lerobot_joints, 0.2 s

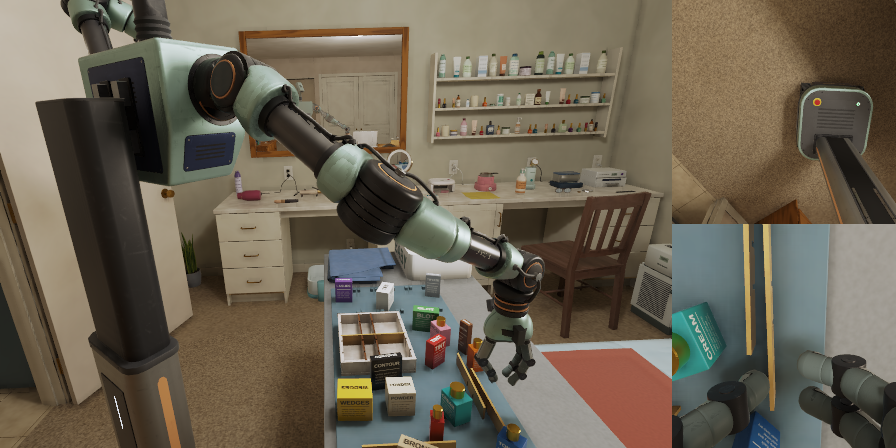R joints -14 59 61 69 -63 22, 290 -666 115, 0 0 -100, 65 -76 0, 16, tips 0 -17 146, 12 16 146, -12 16 147. L joints -3 144 129 -44 57 -64, 370 320 544, 0 0 -100, 0 -100 0, 126, tips 0 75 145, 12 -74 147, -12 -74 147. Torso joints 922. Base. Camera -382 -766 633, 76 57 -30, 59 -81 -3
{"right_j1.pos": -14.2, "right_j2.pos": 58.7, "right_j3.pos": 61.1, "right_j4.pos": 68.7, "right_j5.pos": -62.5, "right_j6.pos": 22.1, "right_grip.pos": 12, "right_thumb_x.pos": 0.0, "right_thumb_y.pos": -17.1, "right_thumb_z.pos": 145.7, "right_index_x.pos": 11.5, "right_index_y.pos": 15.7, "right_index_z.pos": 146.4, "right_middle_x.pos": -11.5, "right_middle_y.pos": 15.9, "right_middle_z.pos": 146.7, "left_j1.pos": -2.8, "left_j2.pos": 144.4, "left_j3.pos": 129.0, "left_j4.pos": -44.0, "left_j5.pos": 56.6, "left_j6.pos": -64.1, "left_grip.pos": 100, "left_thumb_x.pos": 0.0, "left_thumb_y.pos": 75.1, "left_thumb_z.pos": 145.4, "left_index_x.pos": 11.5, "left_index_y.pos": -74.1, "left_index_z.pos": 146.5, "left_middle_x.pos": -11.5, "left_middle_y.pos": -74.1, "left_middle_z.pos": 146.5, "t1.pos": 921.6, "forward.pos": 0.0, "left.pos": 0.0, "turn_left.pos": 0.0}

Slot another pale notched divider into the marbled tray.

{"right_j1.pos": -12.6, "right_j2.pos": 57.8, "right_j3.pos": 61.8, "right_j4.pos": 66.3, "right_j5.pos": -64.1, "right_j6.pos": 23.5, "right_grip.pos": 12, "right_thumb_x.pos": 0.0, "right_thumb_y.pos": -16.9, "right_thumb_z.pos": 145.2, "right_index_x.pos": 11.5, "right_index_y.pos": 15.3, "right_index_z.pos": 146.5, "right_middle_x.pos": -11.5, "right_middle_y.pos": 15.2, "right_middle_z.pos": 146.3, "left_j1.pos": -5.5, "left_j2.pos": 143.8, "left_j3.pos": 126.2, "left_j4.pos": -44.2, "left_j5.pos": 56.7, "left_j6.pos": -65.6, "left_grip.pos": 100, "left_thumb_x.pos": 0.0, "left_thumb_y.pos": 75.2, "left_thumb_z.pos": 145.4, "left_index_x.pos": 11.5, "left_index_y.pos": -74.1, "left_index_z.pos": 146.5, "left_middle_x.pos": -11.5, "left_middle_y.pos": -74.1, "left_middle_z.pos": 146.5, "t1.pos": 921.6, "forward.pos": -21.0, "left.pos": -8.0, "turn_left.pos": -2.2}
